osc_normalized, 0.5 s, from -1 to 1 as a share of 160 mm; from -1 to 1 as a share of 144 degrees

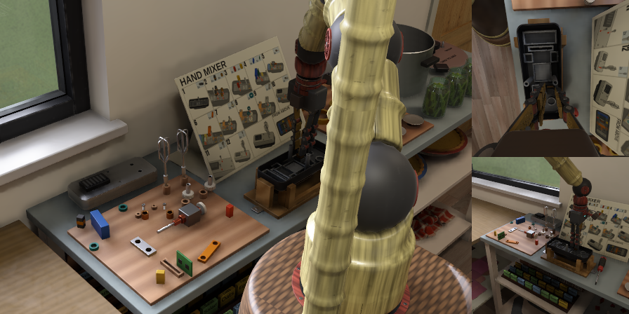R 514 -552 121, 0 -1 -100, 100 -7 0, 21. Base. Camera -300 695 1038, 53 -64 -55, -75 -66 5

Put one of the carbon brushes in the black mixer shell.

[0.002, -0.001, 0.037, 0.000, 0.000, 0.000, 1.00, 0.000, 0.000, 0.000]
